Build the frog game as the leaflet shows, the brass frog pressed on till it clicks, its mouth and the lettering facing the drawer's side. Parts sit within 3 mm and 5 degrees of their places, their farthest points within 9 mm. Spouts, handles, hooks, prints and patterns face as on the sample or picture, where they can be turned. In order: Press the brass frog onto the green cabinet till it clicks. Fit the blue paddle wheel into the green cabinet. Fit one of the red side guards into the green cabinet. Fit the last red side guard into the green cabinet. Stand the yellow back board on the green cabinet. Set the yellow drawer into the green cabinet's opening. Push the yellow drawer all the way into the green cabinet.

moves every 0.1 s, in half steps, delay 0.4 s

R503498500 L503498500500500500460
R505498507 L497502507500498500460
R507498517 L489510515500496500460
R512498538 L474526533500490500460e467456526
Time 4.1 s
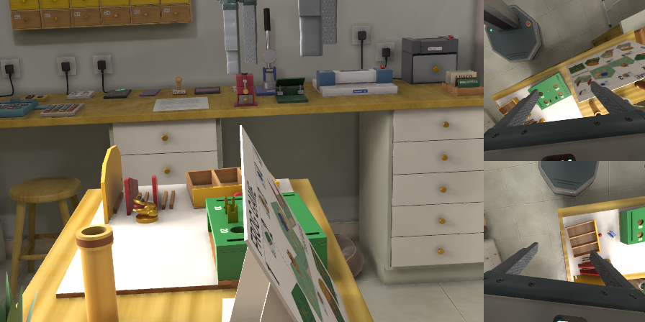C514 R503539587500600500475500403128e548481659 L526518461500600500476500403128e593458409

R516498562 L457542550500486500460e447438542
R521498578 L441554566498480501485e423432557
R524500586 L432564577501478502500e403442568
R520498574 L427570581501476502500e394452575
R516498555 L424572580501476502500
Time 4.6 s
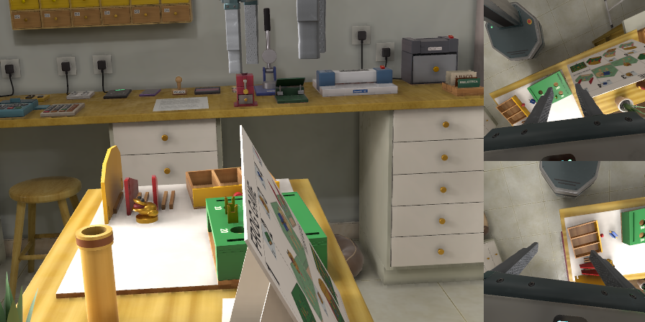C514 R504539590500600500475500403128e549481661 L523521464500600500479500402046e591456411

R510498532 L424572580501474502500
L423570581502474503500
L424570583502474503500
L424570583502476503500
L424570583501476502500
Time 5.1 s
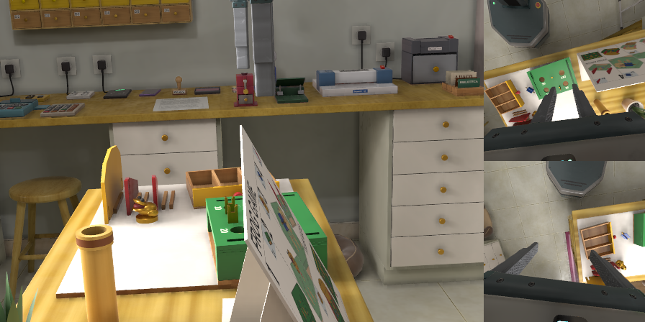C514 R507539605500600500475500403128e555482675 L508535479501600499495499400040e572442425

L424570583501476502500
L424570583501476502500
L425570582502474503500e411550592
L425570582502474503500e417558590
L424570580501474504500e421576580
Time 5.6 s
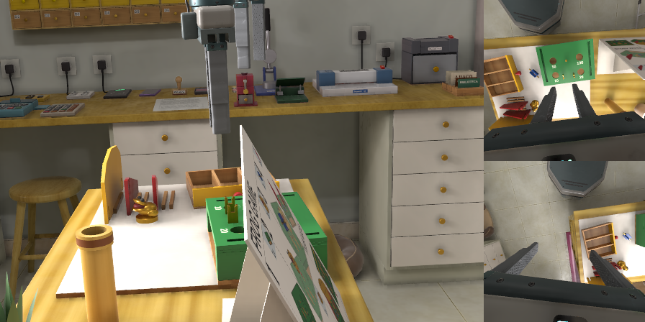C514 R507539606500600500475500403128e556482676 L492551497501600499513499401040e549440445

L423570581500476503500e424584583
L426566576501476502500e432588577
L447548557501482502500e455568554
L471524532
hold
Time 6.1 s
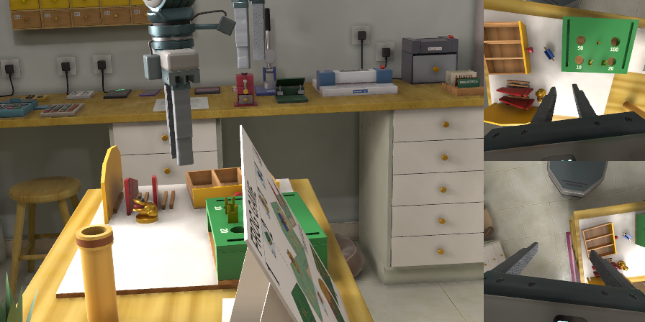C514 R508539606500600500475500403128e556482676 L475566514501600500531499405040e530450465

hold
hold
hold
hold
hold
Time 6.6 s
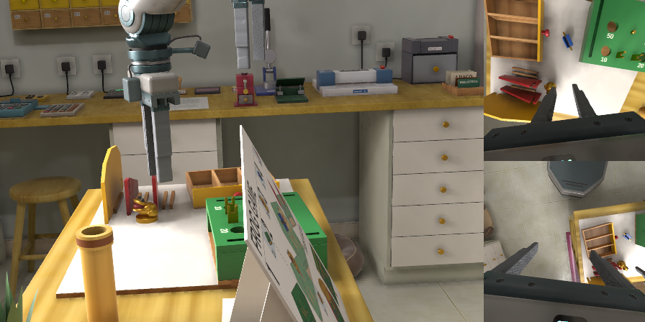C514 R508539606500600500475500403128e556482676 L467574523501600500540500408040e522462475

R504498502 L504496499
R505496504
hold
hold
R503498500
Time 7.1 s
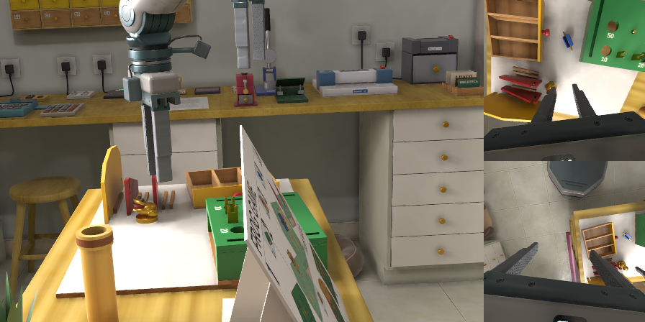C514 R507539606500600500475500403128e556482676 L466574523500600500540500408040e522462475

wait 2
L505496497 B500500499
L505496489500498500500 B501499497
L508496480 B501498494
L508498470500496500500 B501497491
L512498462500494500500 B501497489
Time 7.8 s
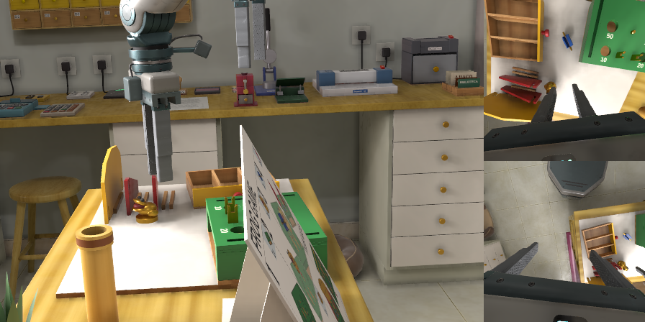C514 R508539607500600500475500403128e556481676 L467574523500600500540500408040e522461475

L513496452 B502496487
L514496444500492500500 B502495485
L517498437500492500500 B503494483
L519498430498490501500 B503494482
L520498425498490501500 B503494480
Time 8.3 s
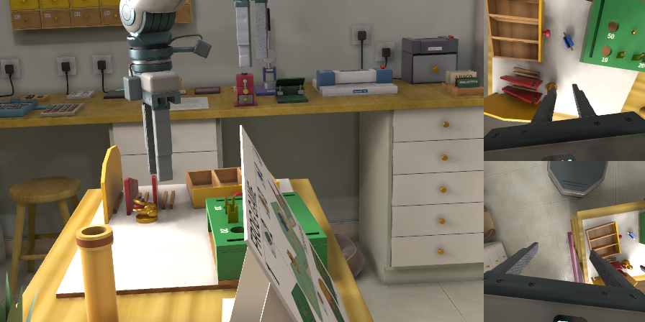C514 R509539612500600500473500404128e558481679 L467574524500600500540500408040e521461475

L521498419498490501500 B503494478
L522496413500490500500 B503493477
L524496410500488500500 B503493477
L525498407500488500500 B503492476
L527498406500488500500 B504492475
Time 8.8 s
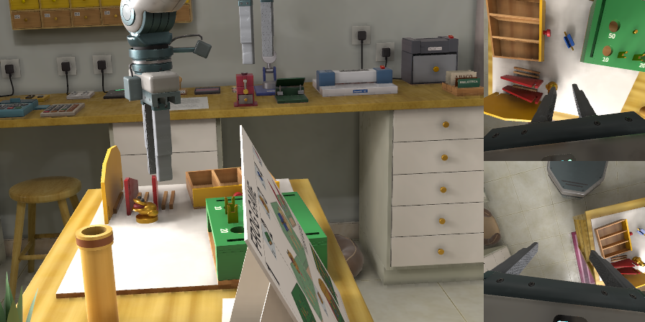C514 R512539624500600500467500406128e565481688 L466574524500600500540500408040e520460475

L525498404499488498500 B504492474
L525498404499488498500 B504492475
L525498404499488498500 B503492475
L525496404498488501500 B503493476
L524496410498488501500 B503493476
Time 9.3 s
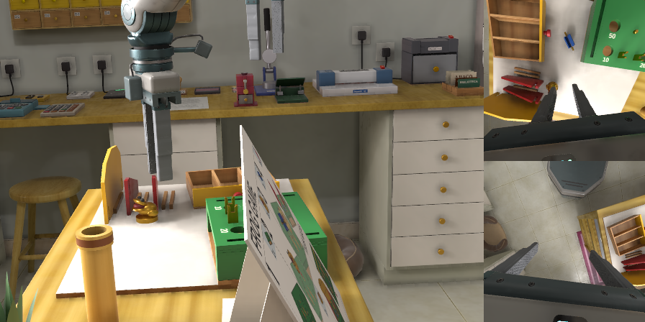C514 R518539642500600500458500409128e578482701 L466574524500600501540501408040e519460474

L524496412498488501500 B504493477
L522498416500490500500 B503493478
L521498422499490498500 B503494480
L519498426500492500500 B503494481
L519498433500492500500 B503495483
